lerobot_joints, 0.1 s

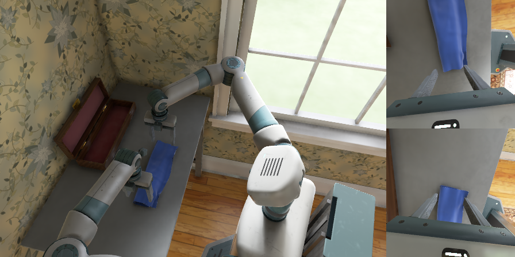R joints 108 47 -104 108 100 -86 137, 590 -272 864, 1 0 -100, -98 -20 -1, 84. L joints 105 20 -98 108 102 -82 8, 540 10 864, 0 0 -100, -98 -20 0, 84. Torso joints 546. Base. Camera 134 374 1896, 27 -58 -77, -90 -43 0
{"right_j1.pos": 107.8, "right_j2.pos": 47.1, "right_j3.pos": -104.0, "right_j4.pos": 107.7, "right_j5.pos": 99.9, "right_j6.pos": -85.5, "right_j7.pos": 137.0, "right_grip.pos": 65, "left_j1.pos": 104.5, "left_j2.pos": 19.6, "left_j3.pos": -98.0, "left_j4.pos": 107.6, "left_j5.pos": 101.5, "left_j6.pos": -82.4, "left_j7.pos": 8.0, "left_grip.pos": 65, "t1.pos": 546.4, "forward.pos": 0.0, "left.pos": 0.0, "turn_left.pos": 0.0}

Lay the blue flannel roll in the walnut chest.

{"right_j1.pos": 107.4, "right_j2.pos": 47.0, "right_j3.pos": -104.1, "right_j4.pos": 107.5, "right_j5.pos": 99.6, "right_j6.pos": -85.2, "right_j7.pos": 136.8, "right_grip.pos": 65, "left_j1.pos": 104.2, "left_j2.pos": 19.5, "left_j3.pos": -98.2, "left_j4.pos": 107.7, "left_j5.pos": 101.2, "left_j6.pos": -82.3, "left_j7.pos": 8.3, "left_grip.pos": 65, "t1.pos": 546.4, "forward.pos": 0.1, "left.pos": 0.0, "turn_left.pos": 0.0}
